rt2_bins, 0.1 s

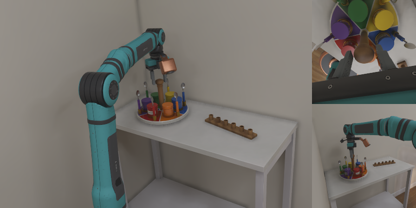R 628 -268 1039, -2 1 -100, 32 -95 -1, 52. Base. Camera -1040 -204 1690, 91 -2 -42, -7 -99 -11

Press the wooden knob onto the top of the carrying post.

0 128 128 128 128 128 128 124 128 128 128
